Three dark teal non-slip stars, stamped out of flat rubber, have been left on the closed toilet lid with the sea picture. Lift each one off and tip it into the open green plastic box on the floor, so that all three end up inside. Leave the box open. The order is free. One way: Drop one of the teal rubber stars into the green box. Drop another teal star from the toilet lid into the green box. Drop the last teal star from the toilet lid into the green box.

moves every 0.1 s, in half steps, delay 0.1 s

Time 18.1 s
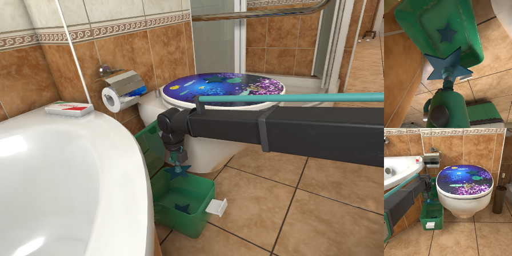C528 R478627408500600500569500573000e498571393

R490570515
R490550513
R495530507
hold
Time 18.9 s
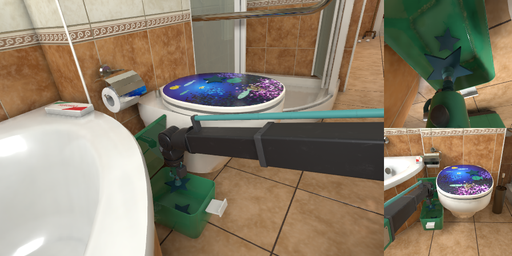C528 R476642411500600500569500573000e495587396

R498512502
R497526504
R495550505
R492572509
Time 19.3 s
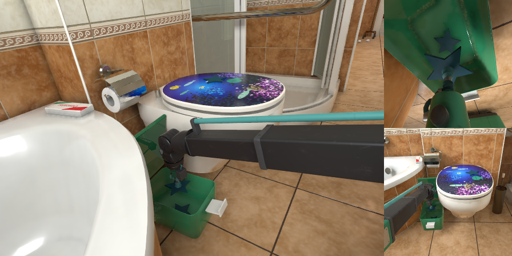C528 R475646411500600500569500573000e494590396

R490586511
R491588509
R493582505
R497576504
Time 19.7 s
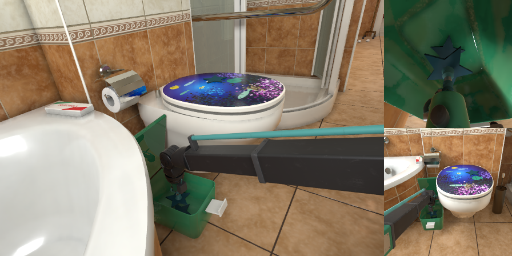C528 R473664413500600500569500573000e492605398

R500560502
R500546500
R500530500
R500518500500500500530
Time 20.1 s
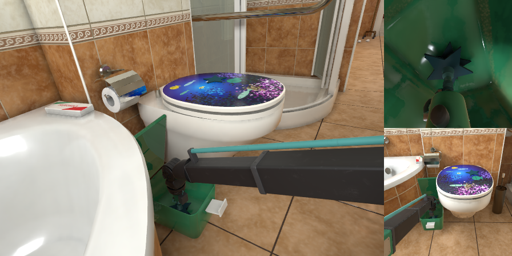C528 R473676414500600500569500573000e491618399

R500506500
hold
hold
hold
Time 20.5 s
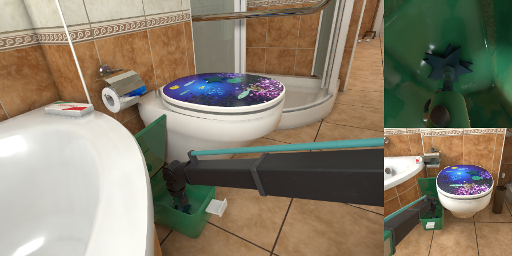C528 R473678414500600500569500573040e491620399

hold
hold
hold
R500484500
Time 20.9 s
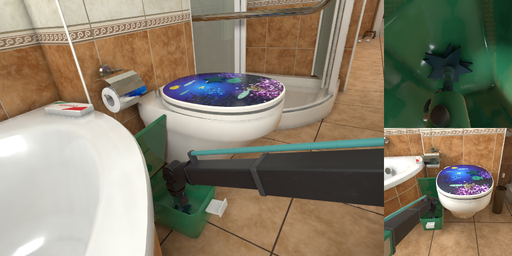C528 R473678414500600500569500573040e491620399

R500464500
R502434498
R505410497
R507394493
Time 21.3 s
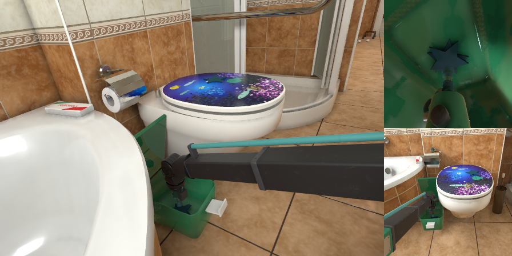C528 R473668413500600500569500573040e492613399

R510392489
R510390487
R512392486
R515394482
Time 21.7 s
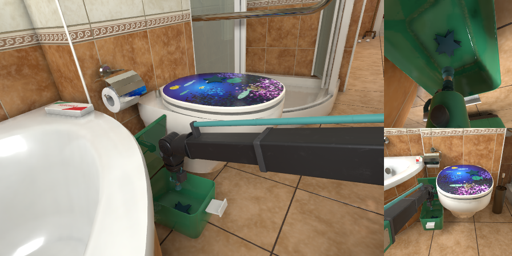C528 R475645411500600500569500573040e494592397

R517394481
R513394484
R508390489
R503394494
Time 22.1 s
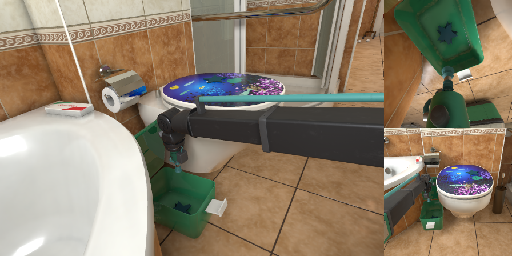C528 R479621408500600500569500573040e498572393

R502394498
R500394500
R500392500
R500390500
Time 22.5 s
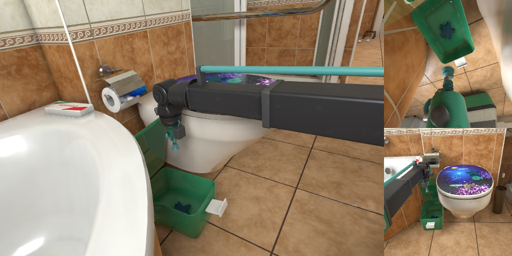C528 R479598407500600500569500573040e499551392

R500392500
R502394502
R505396509
R514402527
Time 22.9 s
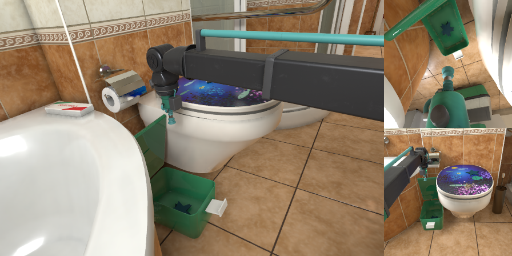C528 R479575408500600500569500573040e499530392

R525414547
R539434569
R545460582
R550482591
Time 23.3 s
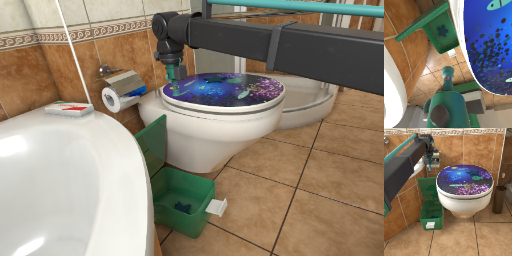C528 R486558419500600500569500573040e503514401

R551492595
R551498595
R551500595
R553500596
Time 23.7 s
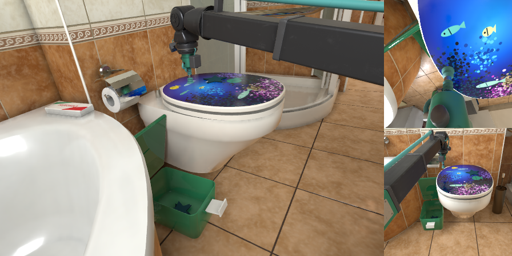C528 R496556439500600500569500573040e512512419

R553500598
R551500595
R551502595
R552506593
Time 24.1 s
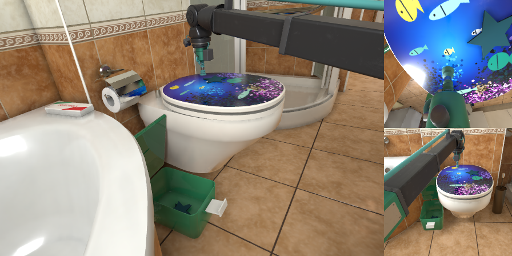C528 R508557460500600500569500573040e521511438

R550512591
R542524576
R533534560
R519532533
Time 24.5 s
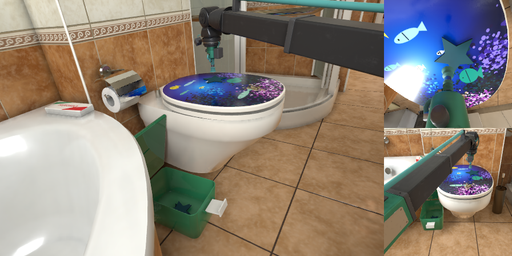C528 R518561479500600500569500573040e530514456

R508524513
R503514505
hold
hold
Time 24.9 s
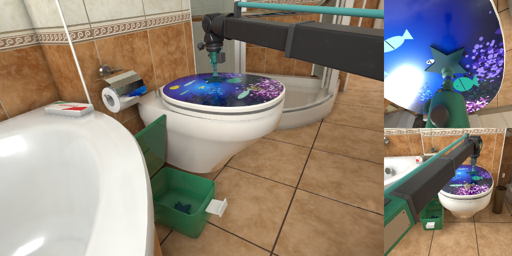C528 R519565482500600500569500573040e532519460

R500510498500500500460
R500520498
R500522500
R500514500
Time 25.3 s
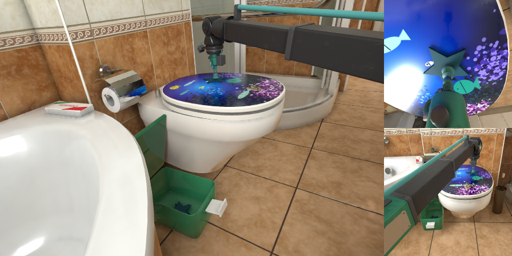C528 R519568482500600500569500573040e532521460

hold
hold
R498484500
R495466493
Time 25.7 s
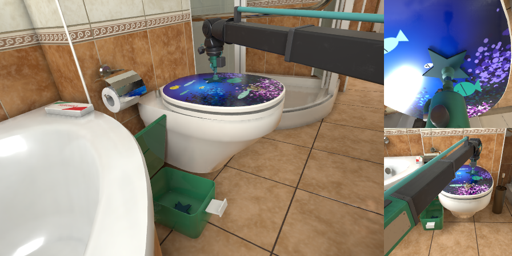C528 R519569482500600500569500573000e532523460

R486444473
R474434449
R460446425
R450468407
